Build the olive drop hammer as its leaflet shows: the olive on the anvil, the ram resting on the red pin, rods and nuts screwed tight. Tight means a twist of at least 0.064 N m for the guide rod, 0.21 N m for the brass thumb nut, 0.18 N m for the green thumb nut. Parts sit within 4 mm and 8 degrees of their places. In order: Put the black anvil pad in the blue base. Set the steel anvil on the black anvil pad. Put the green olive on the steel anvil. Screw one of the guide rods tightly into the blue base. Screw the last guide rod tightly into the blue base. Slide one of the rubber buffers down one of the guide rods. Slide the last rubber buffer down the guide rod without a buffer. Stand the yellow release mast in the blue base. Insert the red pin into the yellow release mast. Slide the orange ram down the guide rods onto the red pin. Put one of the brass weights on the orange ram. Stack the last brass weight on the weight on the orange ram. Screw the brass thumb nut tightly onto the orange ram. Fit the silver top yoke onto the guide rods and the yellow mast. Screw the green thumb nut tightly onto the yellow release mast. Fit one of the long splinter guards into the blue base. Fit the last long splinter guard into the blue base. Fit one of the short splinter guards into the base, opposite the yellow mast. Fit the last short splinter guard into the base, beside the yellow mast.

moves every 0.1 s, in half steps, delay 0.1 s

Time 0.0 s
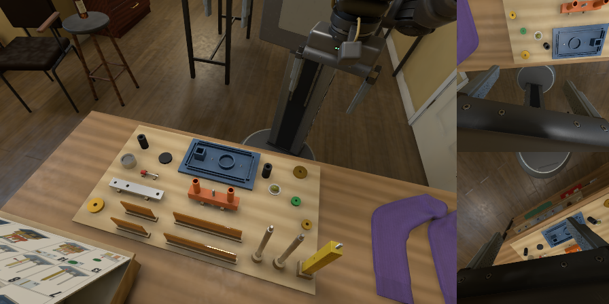C552 R501575427500600500583500444110e454502469 L549576345500600500417500556110e611504348

hold
B500500497
B499500488
B498500476
B498500464
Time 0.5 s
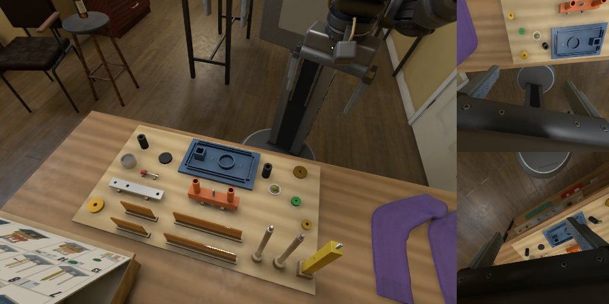C552 R501575428500600500582500443110e454502471 L547576345500600500418500557110e609504348

R498500504 L496498505 B497500453
R498500504 B496500444
L497500502 B496500436
B496500429
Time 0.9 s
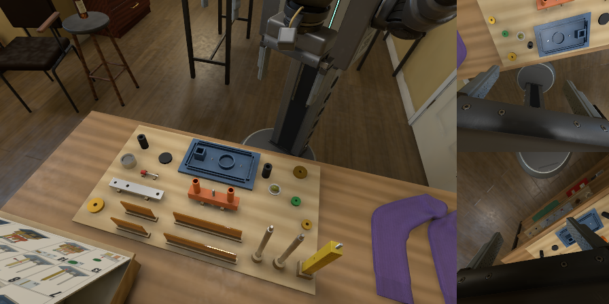C552 R496575443500600500573500432110e456502489 L530576354500600500427500569110e594504348

R500500503 B495500424
B494500420
B495500419
B495500420
